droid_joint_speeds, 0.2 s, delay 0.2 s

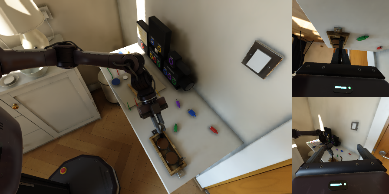R joints -17 48 55 123 -65 30 -123, 444 -315 340, 66 74 -11, 75 -65 13, 110. L joints 58 24 -60 73 -62 5 40, 568 -52 69, 6 -76 -64, 100 9 -1, 10. Torso joints 731. Base. Camera 422 -266 662, 21 53 -82, 92 -40 -2

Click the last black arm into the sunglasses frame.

[0.00, 0.00, 0.00, 0.00, 0.00, 0.00, 0.00, 0.00, 0.00, -0.01, -0.02, -0.04, 0.01, 0.01, -0.03, 0.72, 0.001, 0.000, 0.000, 0.00]
